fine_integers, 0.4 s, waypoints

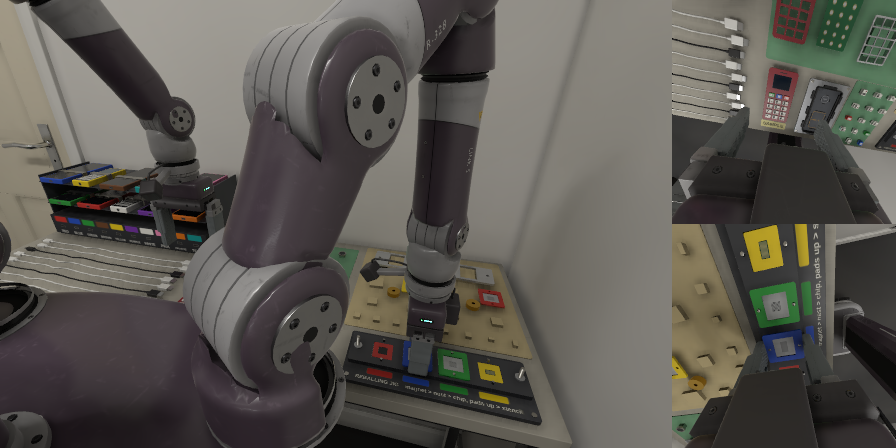R 267 -338 29, 0 -1 -100, -100 2 0, 51. L 332 92 143, 0 0 -100, 0 -100 0, 94. Base. Camera -128 -286 438, 88 19 -44, 22 -98 1
26690,-33832,2854,21901,-22412,156,5124,33166,9223,14350,-31407,3,36,9400,0,0,0

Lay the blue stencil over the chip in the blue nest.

26670,-33833,2593,21901,-22412,147,4653,33166,9219,14353,-31405,2,19,9400,-18,-15,0
